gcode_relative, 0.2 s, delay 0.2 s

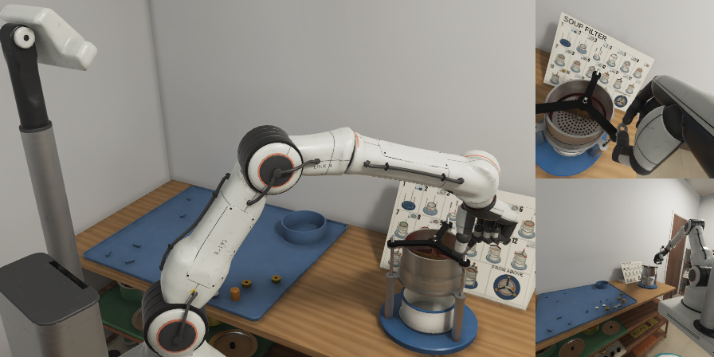R 697 -263 278, -1 14 -99, 100 1 -1, 4, tips 24 47 155, 26 82 156, 9 62 96, -14 58 85, -30 57 77. Base. Camera -442 -795 1036, 63 65 -42, 71 -71 -4

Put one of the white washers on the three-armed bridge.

G91 G1 X0.1 Y0.4 Z-4.3 A0.0 B0.0 C0.0 S0.6
